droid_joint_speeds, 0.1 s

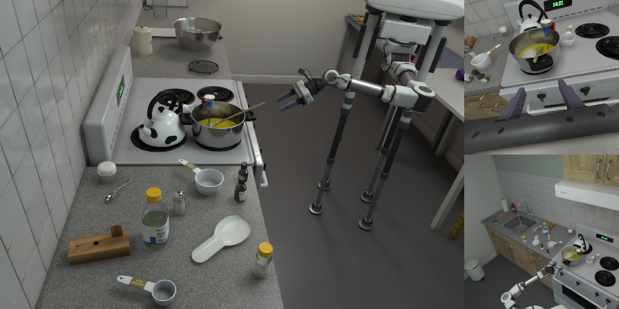R joints -22 87 84 107 118 45 -34, 743 -416 1064, 39 -74 -54, -88 -48 2, 65. Torso joints 678. Base. Camera 2111 -170 1781, -77 -25 -58, -35 93 7

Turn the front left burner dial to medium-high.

[-0.25, -0.62, 0.24, -0.17, 0.57, -0.77, 0.28, 0.41, 0.001, 0.000, 0.000, 0.00]
